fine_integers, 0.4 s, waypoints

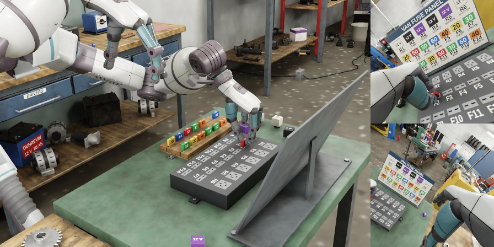R 652 69 365, 0 0 -100, 100 0 0, 119, tips 21 -14 152, 30 130 154, 6 130 155. L 733 413 70, 5 0 -100, -99 -10 -5, 0, tips 21 -48 153, 25 -71 155, 9 -56 79. Base. Camera 1252 -545 620, -55 72 -42, 81 59 -5
65236,6936,36509,-22196,-22208,21,11900,2127,-1356,15192,2995,12957,15361,574,13025,15452,73275,41289,7041,-23031,20862,-630,0,2102,-4764,15251,2510,-7051,15503,897,-5569,7888,0,0,0

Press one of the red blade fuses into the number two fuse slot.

65242,6948,36476,-22196,-22207,25,11900,2124,-1353,15192,2996,12954,15362,572,13023,15453,72449,41605,9365,-22995,20938,-541,0,2077,-4511,15183,2446,-7294,15407,894,-5570,7875,1,0,-1
